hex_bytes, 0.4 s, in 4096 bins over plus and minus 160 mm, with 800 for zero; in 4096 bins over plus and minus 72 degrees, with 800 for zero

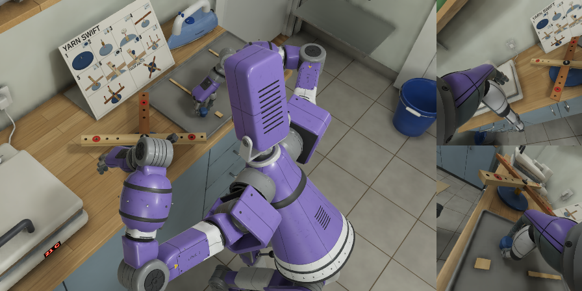R 57 1423 1235, 0 100 0, -82 0 -57, 16, tips 15 25 124, 16 68 125, 7 44 63, -10 42 57. L -156 1129 741, 0 100 0, 87 0 -50, 96, tips 15 12 123, 21 -106 124, 4 -106 125, -13 -107 122. Base. Camera 1465, 6 80 60, 100 -8 0

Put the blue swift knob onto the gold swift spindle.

85DA705387FB7FD6FBFDC80080080080080080080080D7FA7FF8107ED800800800800800800000800800800800800800800800800800800800800800800
